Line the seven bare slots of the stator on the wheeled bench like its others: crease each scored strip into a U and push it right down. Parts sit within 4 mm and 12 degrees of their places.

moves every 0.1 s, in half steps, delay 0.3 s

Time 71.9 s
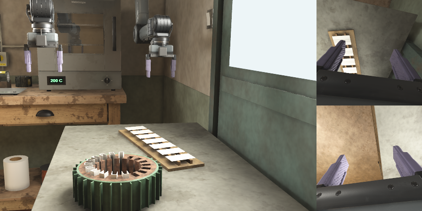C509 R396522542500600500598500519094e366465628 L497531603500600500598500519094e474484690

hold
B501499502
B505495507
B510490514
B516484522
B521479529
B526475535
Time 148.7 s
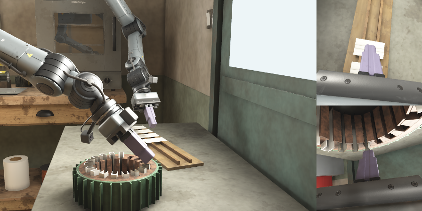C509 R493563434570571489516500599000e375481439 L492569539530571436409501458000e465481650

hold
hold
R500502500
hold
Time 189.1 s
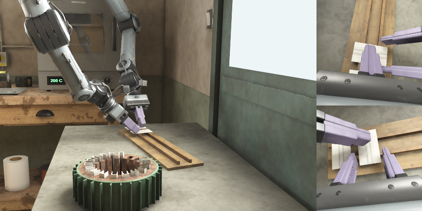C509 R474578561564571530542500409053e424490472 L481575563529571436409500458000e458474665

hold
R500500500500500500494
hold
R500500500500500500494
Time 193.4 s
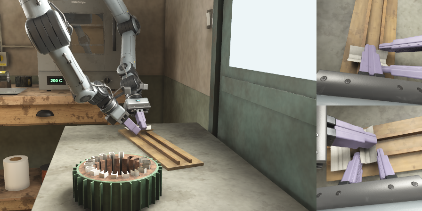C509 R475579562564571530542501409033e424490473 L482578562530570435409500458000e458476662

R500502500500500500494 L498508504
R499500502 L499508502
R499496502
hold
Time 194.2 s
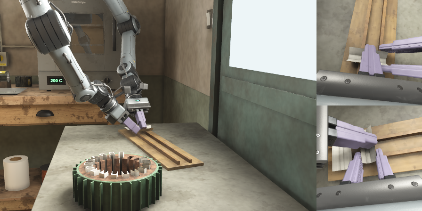C509 R475578562564571531543501410029e424490473 L482577562530570435409500458000e458476663

R498504499
R498506499
R498508499
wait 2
R496506503 L496496505
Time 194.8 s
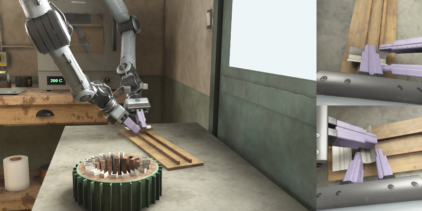C509 R475578562564570531542501409029e424490473 L482577562530570435409500458000e458476663

R496504505497500501494 L495484506
L494472508
R499500502499500502494 L497466507
L496472514
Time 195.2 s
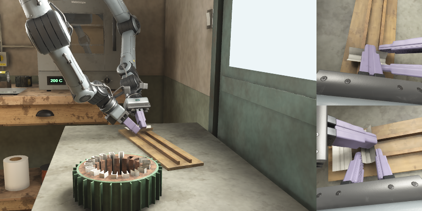C509 R475579562564570531542500409027e423490474 L481577563529571436409500458000e458476663

R503504499500500500494 L490482526
L479488543
R499502502500500500494 L473490558
L472496564500498500500
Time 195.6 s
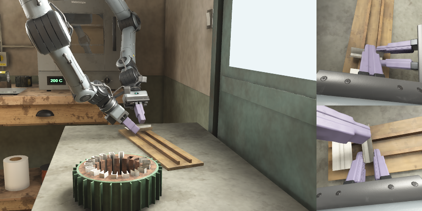C509 R474579563564571530542500409016e424490474 L480570565530571436409500458000e458472667

R497502501500500500497 L473500562
L477500549
R499502502500500500497 L484500534
L491502518
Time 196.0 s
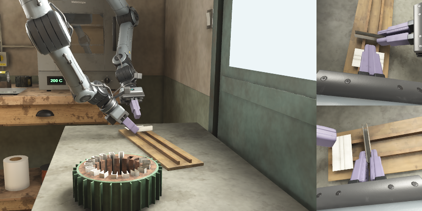C509 R474579563564571530542500409010e423491474 L474569578530571436410500457000e455465674

hold
L500500500
hold
hold
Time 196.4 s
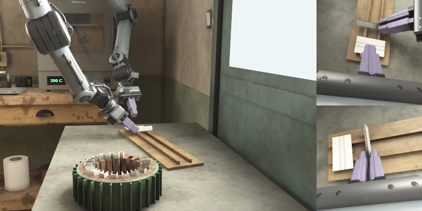C509 R474579563564570530542500409010e423491474 L471569585530571436410500457000e453462678

hold
R499486497
R499466493502502501500
R501436474509508504500
R503416453517516510500
R502418430530528516500
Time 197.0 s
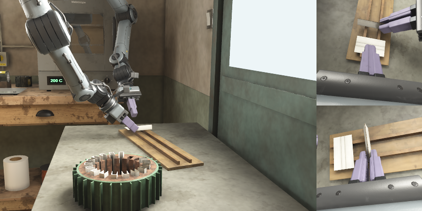C509 R474577563564571530542500409010e424490474 L471569585530571436410500457000e453462678

R502430417542538520500
R500444407548542525500
R500454402549544528500
R501462399547544527500
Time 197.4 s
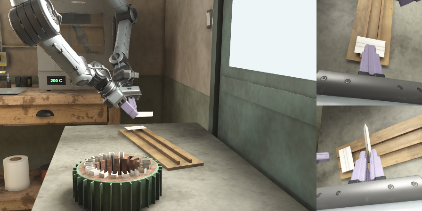C509 R475560551562571532526520405010e421485457 L471569584530571436410500457000e453461678

R502470402547544527500e444446427
R501476399545546530500
R502478397545546530500
R500482398545544530500
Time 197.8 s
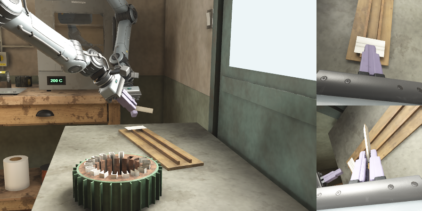C509 R475550529559571538488554417010e406476437 L471569584530571436410500457000e453461678

R500486398545544532500
R502490397544544534500
R502492397544546534500
R500494396543546536500
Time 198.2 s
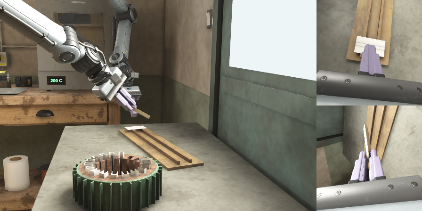C509 R475546506556571542449570450010e395463424 L471569584530571436410500457000e453461678

R499496395540544537500
R501498394540544537500
R503502395540544537500e490472489
R501506394538544536500e497478492
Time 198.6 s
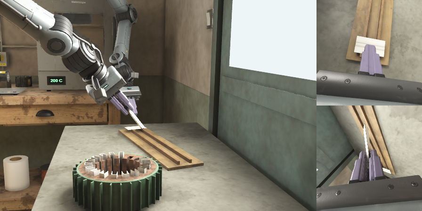C509 R475544483552571547421561495010e387453417 L471569584530571436410500457000e453461678

R500508392537544538500
R500512396536542537500
R502514408530536534500
R501514432522526524500
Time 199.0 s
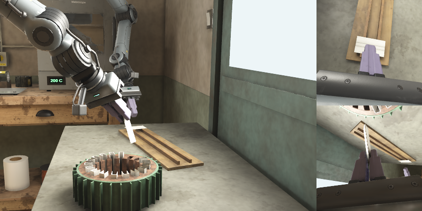C509 R476544460549571551413532538010e384447415 L471569584530571436410500457000e453461678

R501512456513516515500
R499508479506508507500
hold
hold
